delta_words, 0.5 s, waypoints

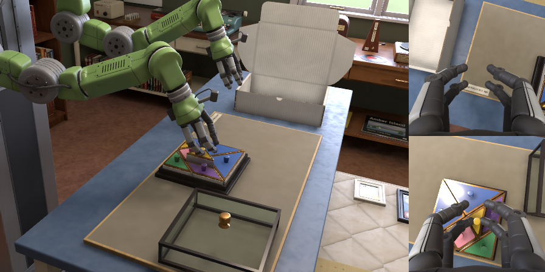R 41 521 940, 49 87 -7, -15 0 -99, 26, tips 18 -21 147, 18 21 147, -18 12 145, -18 -13 145. L 127 458 1284, 43 90 -6, -14 0 -99, 34, tips 18 25 146, 18 -25 147, -18 -25 147, -18 25 147. Base. Camera 620, 3 46 89, 100 -6 0

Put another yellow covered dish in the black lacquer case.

R down 12 ccw 1t500500500i500500500m500485493r500515493 L right 0 close 1t500499500i500500500m500501500r500499500 B500500500
